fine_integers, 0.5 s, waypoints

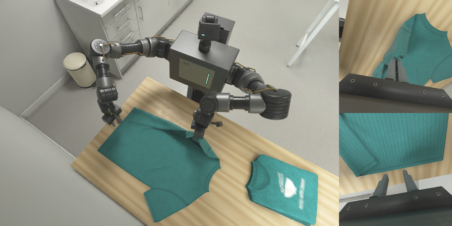R 563 -318 885, 1 0 -100, 100 -8 1, 40. L 445 162 987, -1 0 -100, 98 21 -1, 4. Base. Camera 836 206 1937, -40 -22 -89, -46 89 -1
56281,-31813,88526,23042,21218,184,3981,44466,16205,98718,-19657,-24436,150,397,0,0,0

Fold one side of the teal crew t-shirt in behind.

56254,-31802,88573,23033,21211,203,3981,50288,15871,95718,-17038,-26334,72,573,10,-1,3
